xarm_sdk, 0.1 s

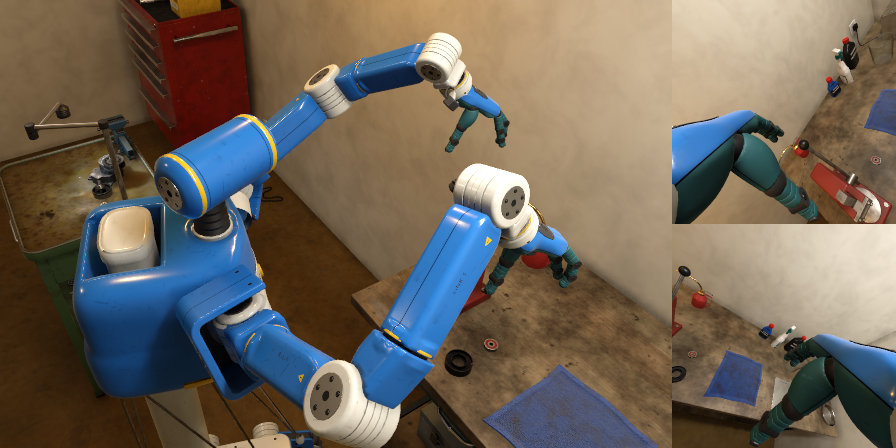R 517 -355 625, 0 0 -100, 100 0 0, 96, tips 15 -12 123, 21 106 124, 4 106 125. L 620 59 604, 0 0 -100, -100 0 0, 96, tips 15 12 123, 21 -106 124, 4 -106 125. Base. Camera 89 -883 1254, 18 74 -64, 97 -23 1
right.set_servo_cartesian([516.5, -355.2, 624.9, -179.9, -0.1, 90.0])
right.set_gripper_position(850)
right.move_thumb(15.0, -12.0, 123.1)
right.move_index(21.2, 105.6, 124.3)
right.move_middle(4.0, 106.3, 125.3)
left.set_servo_cartesian([619.6, 58.7, 603.5, 179.9, 0.1, -90.0])
left.set_gripper_position(850)
left.move_thumb(15.2, 12.0, 123.1)
left.move_index(21.2, -105.6, 124.2)
left.move_middle(4.1, -106.2, 125.3)
base.move(0.0, 0.0, 0.0)

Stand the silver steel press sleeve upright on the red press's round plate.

right.set_servo_cartesian([517.3, -354.1, 624.9, -180.0, 0.0, 90.0])
left.set_servo_cartesian([620.4, 59.7, 603.2, 179.9, 0.1, -90.0])
base.move(-10.6, -53.6, 5.7)
